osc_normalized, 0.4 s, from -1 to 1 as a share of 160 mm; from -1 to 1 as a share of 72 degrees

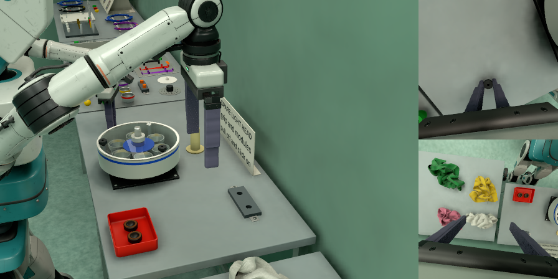R 462 -423 403, 0 0 -100, 0 100 0, 128. L 353 488 16, 0 0 -100, -33 -94 0, 24. Camera 246 -1251 866, 24 85 -47, 96 -27 0

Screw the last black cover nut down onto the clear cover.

[0.000, 0.000, 0.000, 0.000, 0.000, 0.000, -1.00, 0.097, -0.163, 0.256, -0.003, 0.006, 0.258, 0.77]
